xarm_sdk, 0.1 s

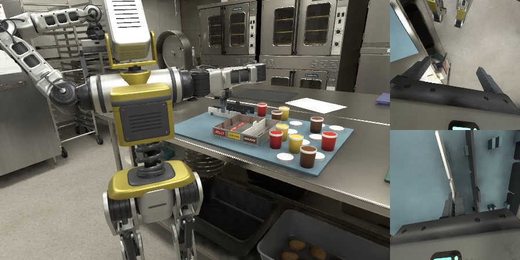R 424 -477 54, 0 0 -100, 51 -86 0, 3. L 256 113 347, 0 0 -100, 0 100 0, 110. Base. Camera -835 53 465, 90 -25 -36, -29 -95 -6
right.set_servo_cartesian([423.7, -476.7, 54.2, -179.9, 0.2, 30.6])
right.set_gripper_position(25)
left.set_servo_cartesian([255.7, 113.4, 347.0, -179.9, 0.0, -179.9])
left.set_gripper_position(850)
base.move(0.0, 0.0, 0.0)

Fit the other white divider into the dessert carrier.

right.set_servo_cartesian([422.7, -476.8, 86.0, -179.9, 0.1, 29.1])
right.set_gripper_position(0)
left.set_servo_cartesian([255.6, 113.5, 347.0, -179.9, 0.1, -179.9])
